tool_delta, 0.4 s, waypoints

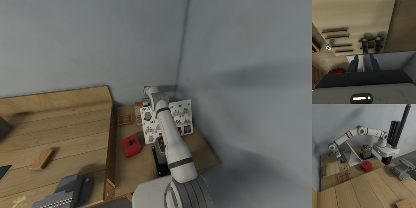R -57 701 704, 8 93 -36, 97 1 25, 34. Base. Camera 785, 0 64 77, 100 0 0

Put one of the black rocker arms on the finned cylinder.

R519504543498500497500 B500500500
